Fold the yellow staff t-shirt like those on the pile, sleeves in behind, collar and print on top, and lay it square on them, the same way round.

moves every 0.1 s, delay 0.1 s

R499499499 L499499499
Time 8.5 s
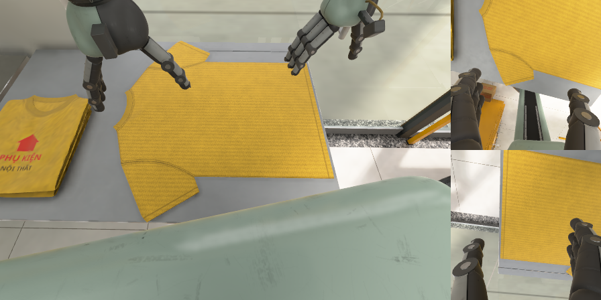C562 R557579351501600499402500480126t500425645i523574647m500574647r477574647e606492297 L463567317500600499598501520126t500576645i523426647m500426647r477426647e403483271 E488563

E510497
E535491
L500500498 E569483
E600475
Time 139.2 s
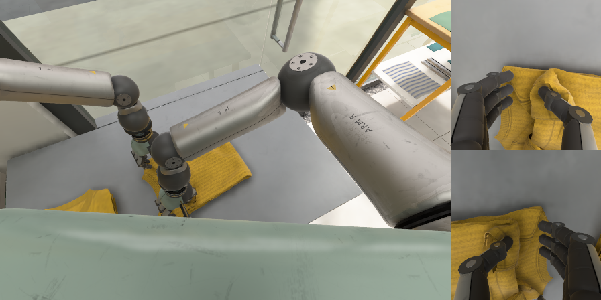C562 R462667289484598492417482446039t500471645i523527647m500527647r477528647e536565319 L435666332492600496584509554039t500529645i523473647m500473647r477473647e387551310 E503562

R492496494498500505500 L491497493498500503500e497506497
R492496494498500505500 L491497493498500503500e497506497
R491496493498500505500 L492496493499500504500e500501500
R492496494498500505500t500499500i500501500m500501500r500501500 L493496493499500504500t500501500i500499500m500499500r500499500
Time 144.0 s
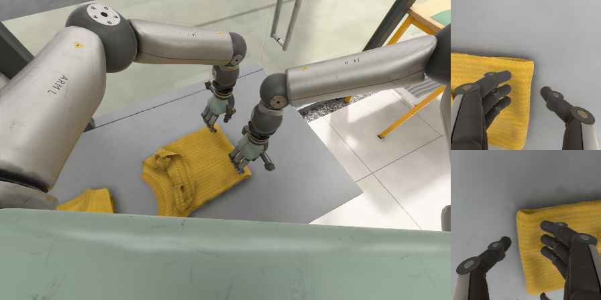C562 R519658324489599494415487450045t500468645i523530647m500530647r477531647e590549318 L494658365489599494585512551045t500532645i523470647m500470647r477469647e450552329 E503562

R499499499
hold
hold
R500502499 L499502498
R499506499 L499506498
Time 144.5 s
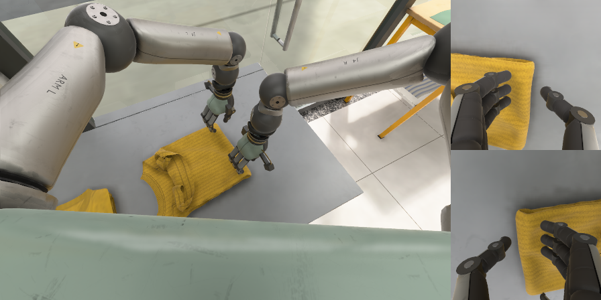C562 R519659324488599494415487450045t500468645i523530647m500530647r477531647e590550318 L494659365489599494585512551045t500532645i523470647m500470647r477469647e450553329 E503562

R499511499 L499510499
R499514499 L499513499
R500517499 L499516498
R500518499 L499517498
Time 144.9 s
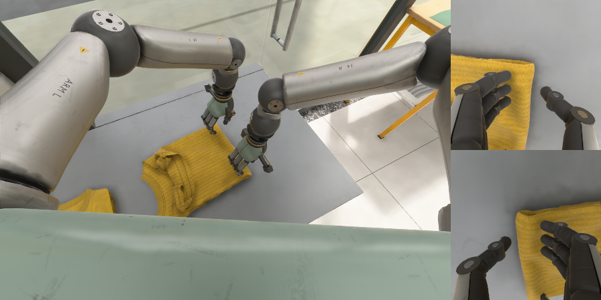C562 R518663323489599494415487450045t500468645i523530647m500530647r477531647e589553319 L493663365489599494585512551045t500532645i523470647m500470647r477469647e451555329 E503562

R499517499 L499516499
R499516499 L499515499
R499512499 L499511499
R500507499 L499507498
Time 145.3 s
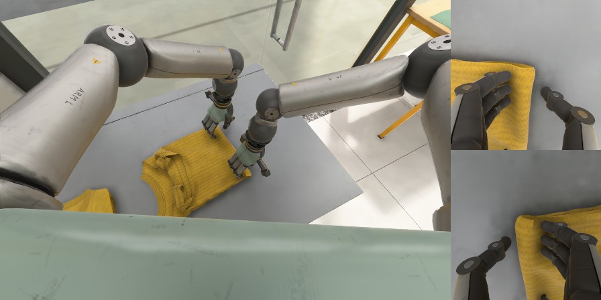C562 R518671323489599494415487450045t500468645i523530647m500530647r477531647e588558319 L493670365489599494585512551045t500532645i523470647m500470647r477470647e453560328 E503562

R500503499i500499500
Rr500499500
Lt500500499
hold
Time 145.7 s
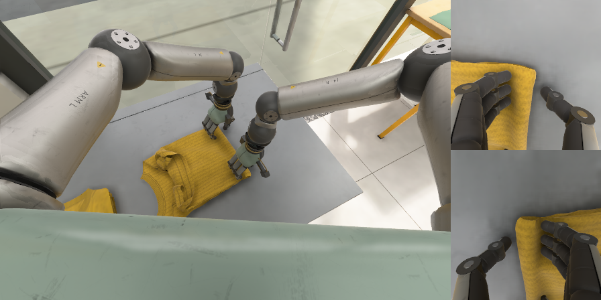C562 R518672324489599495415487449044t500468645i523531647m500530647r477530647e587559319 L493672366489599494585512551044t500532645i523470646m500470647r477470647e454561329 E503562

hold
L499503498
Ri500498500
Li500500501
Rm500499500 Lt500500501
hold
Ri500498500
hold
hold
Ri500498500
hold
Rr500500499
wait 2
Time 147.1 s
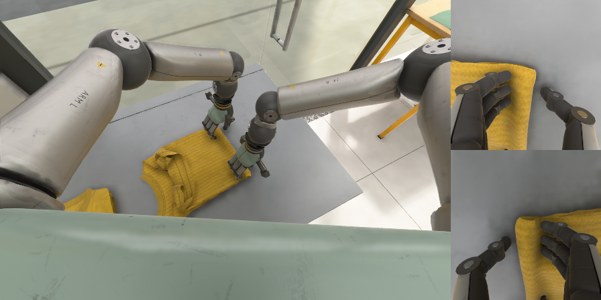C562 R518672324489599495415487449044t500468645i523530647m500530647r477530647e587559319 L493672366489599494585513551044t500532645i523470646m500470647r477470646e454561329 E503562

Rm500501500 Lt500501500
Rr500500501
Ri500497500
hold
hold
Rt500499500
Ri500498500
Rm500499500
Rt500499501m500499500
Rm500500501 Li500499500
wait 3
Rm500500499 Lr500500501
hold
hold
R499503498t500501500i500499500 Lt500499500r500501500
Rt500505499i500497500m500498500r500498500 L498503498500500500500t500496500i500502500m500502500r500502500
R498503498499500501500t500509498i500495499m500496500r500496499 L497503497499500501500t500492498i500504499m500504499r500504499
R497502497t500509498m500496500r500496499 L497503497t500491498m500505499r500505499
R498502498499500501500t500511497i500493499m500494499r500494499 L497503497t500489497i500506499m500506499r500507499
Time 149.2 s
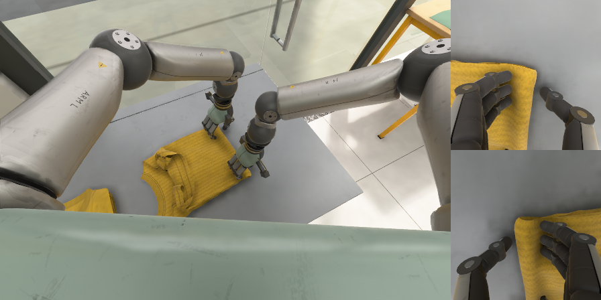C562 R518673324488599494415487449040t500471644i523529646m500529646r477529646e587559319 L493672365488599494585514551040t500529645i523471646m500472646r477472646e455561328 E503562

R498501498500500501500t500510497i500493499m500493499r500493499 L497502497500500501500t500493499i500504500r500505500
R499501498500500501500t500509498i500493499m500494499 Lt500492498i500505500m500506499r500506499
R499501498t500507499i500493499m500494499r500494499 L499502498t500493498i500506500m500506499r500506499
R499501499500500501500r500495500 L498502498499500500500t500494499m500506500r500506500
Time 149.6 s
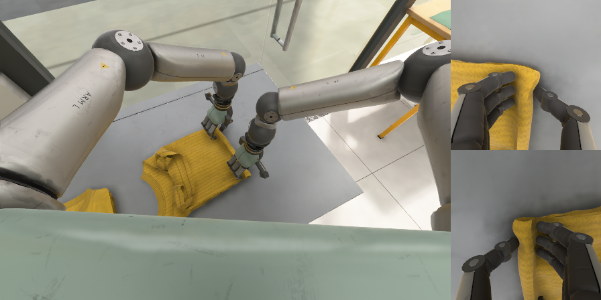C562 R517673323486599493415485449023t500482642i523523645m500522645r477523645e588560319 L492672365486599493585516551025t500520642i523476645m500477645r477477645e455562328 E503562

R499501498t500504500i500494500m500495500r500495500 Lt500495499i500505500m500505500r500506500
R500501498499500501500t500504500i500494500m500495500r500495500 L499502498500501501500t500495500i500504500m500505500r500505500
R499502498t500505499 L499502498t500495499i500505500m500505499r500506499
Rt500505499i500494499m500495499r500495499 L499502498500500500500i500505500m500505499
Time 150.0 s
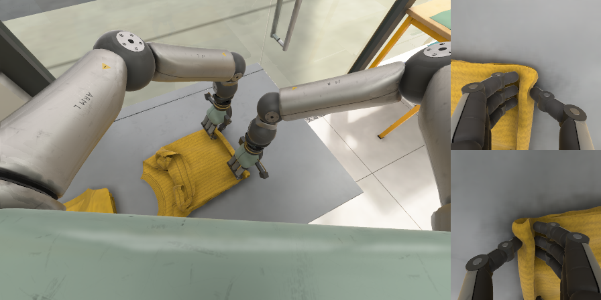C562 R516673323484598492415483450015t500486642i523519646m500518645r477518645e589560318 L491672364484598492585518550016t500514642i523481645m500481645r477481645e456562328 E503562

R499501499500500500500t500505499i500494499m500495499r500495499 L498502498t500495498m500505499r500506499
R499501498500500501500t500505499m500495499 L498503498500500501500i500505499m500505499
R498502498i500495499m500495499r500496499 L498502498m500505499
R499502498499500501500t500505498m500495499r500496499 L498502498499500501500t500495499
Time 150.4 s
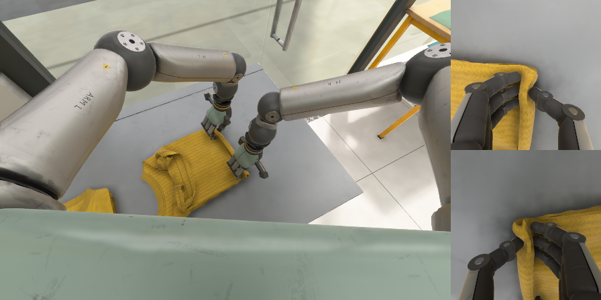C562 R516673322483598492416481450011t500488642i523515645m500516645r477515645e589561318 L491672364483598492584519550012t500513642i523484645m500483645r477484645e457562328 E503562

R498501498t500506498i500496499m500495499 Lr500504500
Rm500495499e498499501 L498502498
R498502497500500501500i500496499 L497502498500500500500m500505499r500504499
Rm500494499r500496500 Lt500494498i500504500r500504499
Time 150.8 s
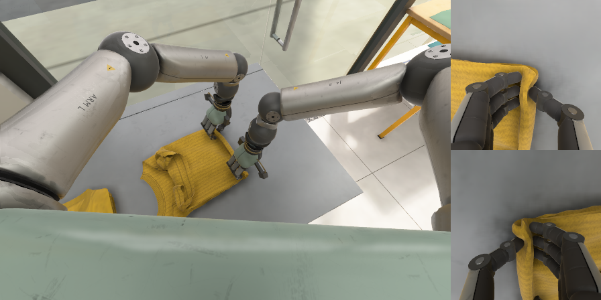C562 R515673322482598491416480450009t500489642i523514645m500516646r477514645e589561318 L490672363482598491584520550011t500513642i523485645m500484645r477485645e457562328 E503562

Lr500504499
hold
Rt500506498i500496499 Lt500494498m500505499
L498502498500500500500
Rr500497499 Lt500494498i500503499r500504499
Rm500494498
Lt500494498m500505499
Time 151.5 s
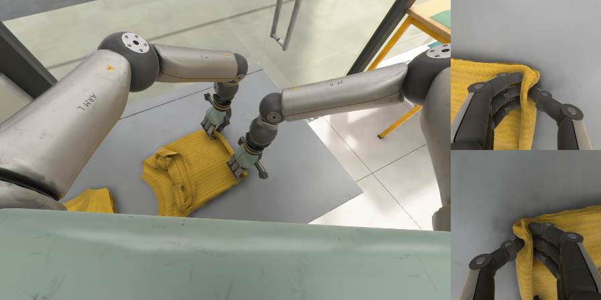C562 R515672322481598491416479450007t500490642i523512645m500515646r477513645e590561318 L490672363481598491584521550009t500512642i523487645m500486646r477487645e457562328 E503562

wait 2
Lr500504500 E502499
Lt500493498i500503500 E517490
E544473
L499503499r500504499 E577452
Lt500493497i500504499m500506498r500505499 E608432
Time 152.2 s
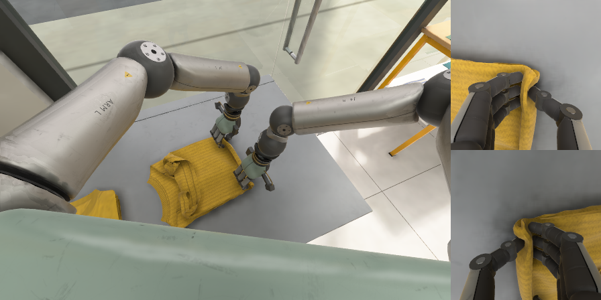C558 R523673319480598493411479459007t500490642i523512645m500515646r477513645e598562307 L503672363480598492589521541009t500511643i523487645m500485646r477487646e467563331 E509558

E629418
E638413
E634416
E616428
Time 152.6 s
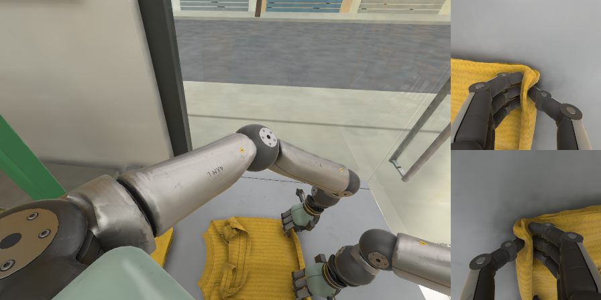C535 R568680286480598506404479518007t500490642i523512645m500515646r477513645e622568233 L576679333479598505596521482008t500511643i523487645m500485646r477487646e529570327 E544536

R499502499499500500500 L498503500 E586446
E551468
hold
hold
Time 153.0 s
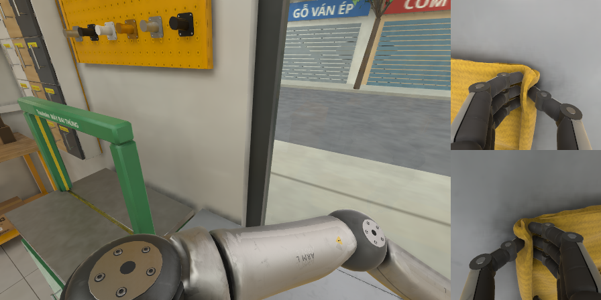C525 R581684263482598511413479544007t500490642i523512645m500515646r477513645e617572198 L602683306482598511587521456008t500511643i523487645m500485646r477487646e555573314 E561526

hold
hold
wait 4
E490506
E466519
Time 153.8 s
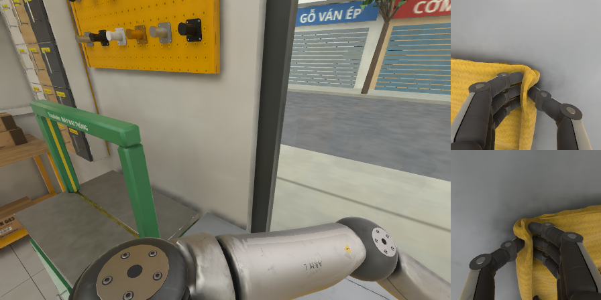C525 R581684262482598511413479545007t500490642i523512645m500515646r477513645e617572197 L603683305482598511587521455008t500511643i523487645m500485646r477487646e556573314 E562525

E433537
E400555
E375568
E362575
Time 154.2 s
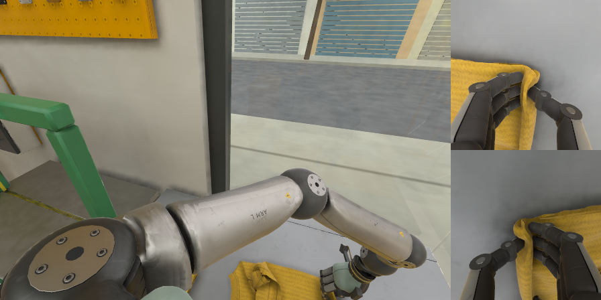C534 R568681285479598506404479518007t500490642i523512645m500515646r477513645e621569233 L576680333479598505596521482008t500511643i523487645m500485646r477487646e529570327 E545535

E363575
E376568
E400555
E436536
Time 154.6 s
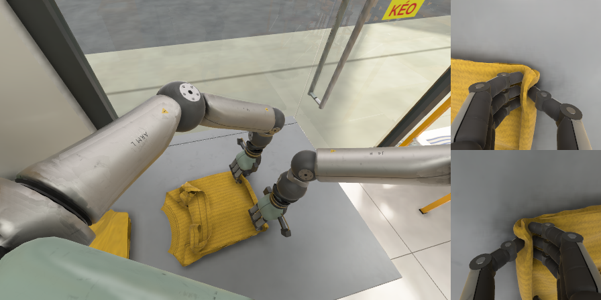C552 R527675317480598493410479463007t500490642i523512645m500515646r477513645e600563302 L508674361480598493590521537008t500511643i523487645m500485646r477487646e471564331 E511553

hold
hold
hold
hold
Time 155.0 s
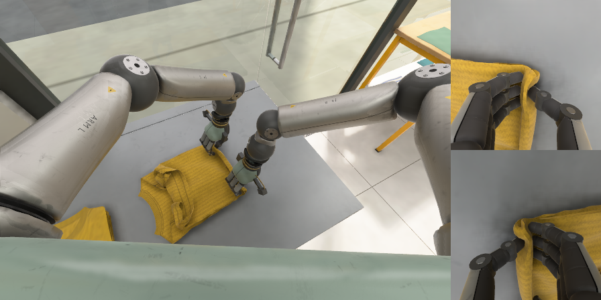C558 R513673321481598490417479449007t500490642i523512645m500515646r477513645e588562318 L488672362481598490583521551008t500511643i523487645m500485646r477487646e456563326 E502558

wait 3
R500501498 L499502499
R500497498e497496501 L499498499e502498499
R500491498e497489501 L499492499e502492499
R499483498e498483501 L499484498e501485499
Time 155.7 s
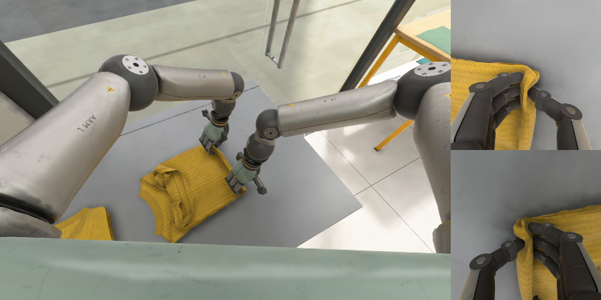C558 R513674321481598490417479449007t500490642i523512645m500515646r477513645e588562318 L487673362481598490583521551007t500511642i523488645m500486646r477488646e456564326 E502558

R499476498r500497499e499479500 L499477498t500493498e500479500
R499473499t500505498e500477500 L499472499i500503499e500476500
R500475499r500497499e500478500 L499474498m500506499r500504499e501479500
R500477499e499479500 L499477499i500504499e503480499
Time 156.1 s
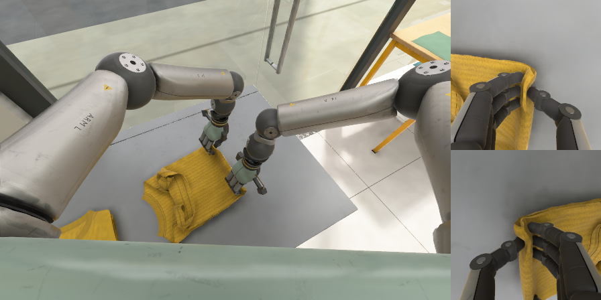C558 R513672320481598490417479449006t500490642i523511645m500514646r477512645e588562318 L487672362481598490583521551006t500510643i523488645m500486646r477488646e455563326 E502558

R500479499e499479500 L499479499t500493497m500507498r500505498e504481499
R500479499e498479500 L500478499e504481499
R500477499e499478500 L500476498t500492497i500504499r500505498e503480499
R500477499e499478500 L499477498e503479499
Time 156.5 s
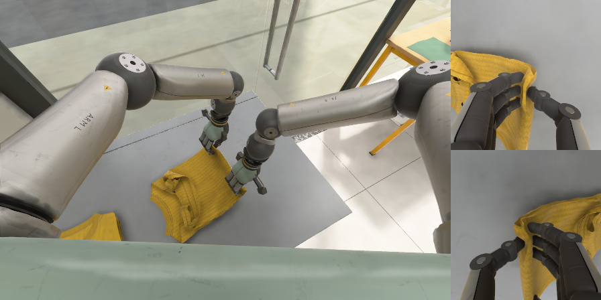C558 R513673320481598490417479449006t500490642i523511645m500514646r477512645e588561318 L488672361482598490583521551006t500510643i523489646m500486646r477489646e455562326 E502558

R500477499e499478500 L499477499e503479499
R499479499e499480500 L499479499m500507498e504481499
R499482499e498482500 L499481498e504484499
R500486499e497484500 L499485498i500505499e505487498
